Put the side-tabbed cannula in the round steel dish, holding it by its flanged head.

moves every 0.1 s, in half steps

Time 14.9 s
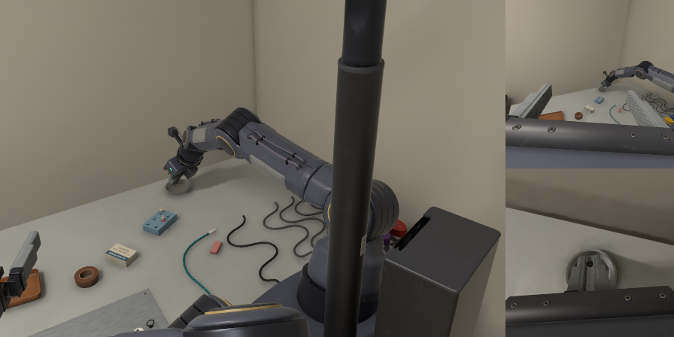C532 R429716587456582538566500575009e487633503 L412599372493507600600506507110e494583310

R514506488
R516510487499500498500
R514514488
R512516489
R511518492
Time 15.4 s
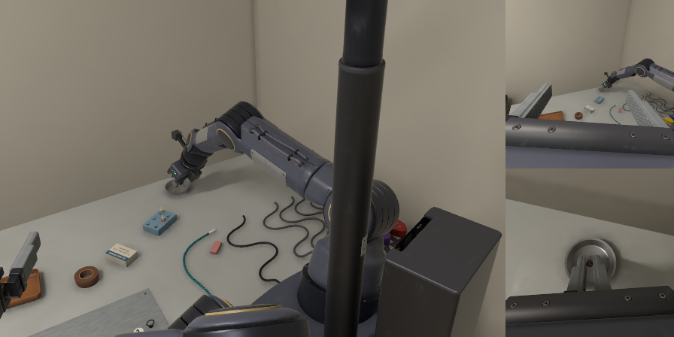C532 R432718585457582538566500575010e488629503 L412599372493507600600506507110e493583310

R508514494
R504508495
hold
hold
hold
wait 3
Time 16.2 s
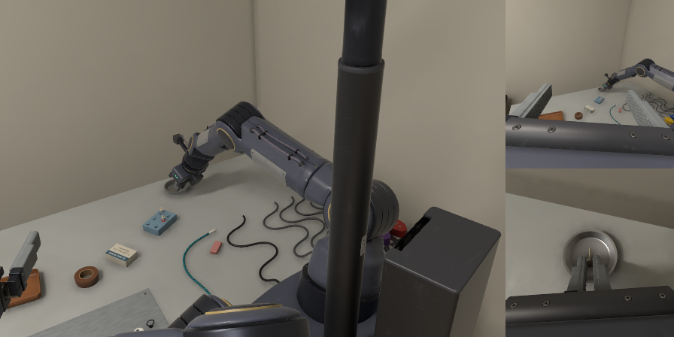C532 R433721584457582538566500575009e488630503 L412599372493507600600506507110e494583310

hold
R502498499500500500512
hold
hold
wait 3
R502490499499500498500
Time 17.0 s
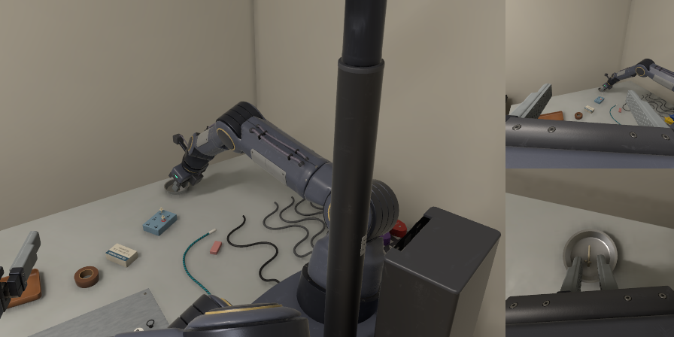C532 R433721584457582538566500575021e488630503 L412599372493507600600506507110e494583310

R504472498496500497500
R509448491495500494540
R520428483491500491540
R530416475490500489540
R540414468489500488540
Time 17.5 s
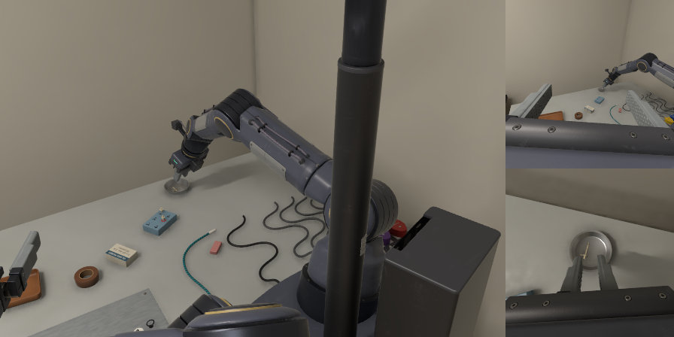C532 R436707581462586533566500575025e487618499 L412599372493507600600506507110e494583310

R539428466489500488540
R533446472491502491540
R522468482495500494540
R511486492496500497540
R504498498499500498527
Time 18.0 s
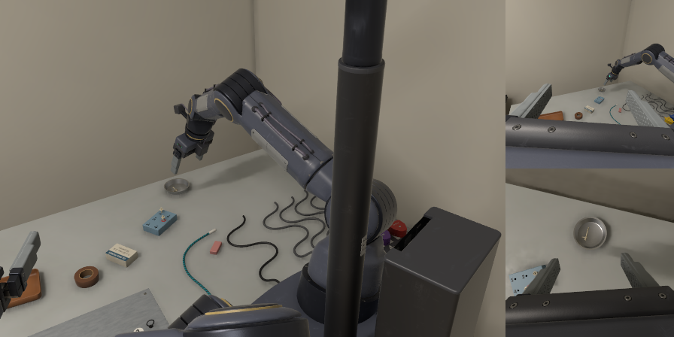C532 R443695575468591528566500575097e489607494 L412599372493507600600506507110e494583310

hold
hold
hold
hold
hold
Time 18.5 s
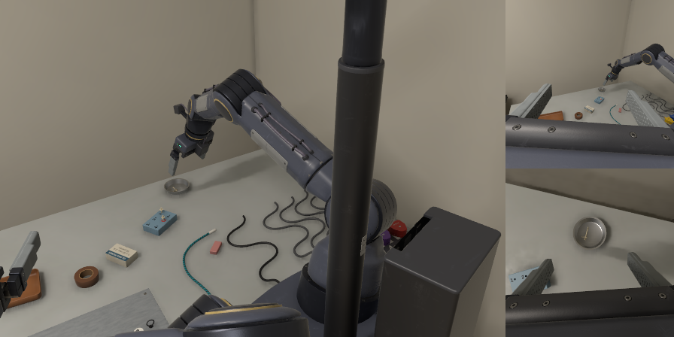C532 R443695575469591528566500575109e488607494 L412599372493507600600506507110e494583310

hold
hold
hold
hold
hold
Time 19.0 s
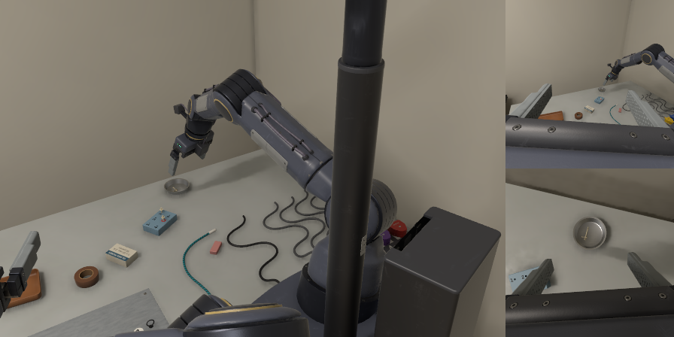C532 R443695575469591528566500575109e488607494 L412599372493507600600506507110e494583310

done
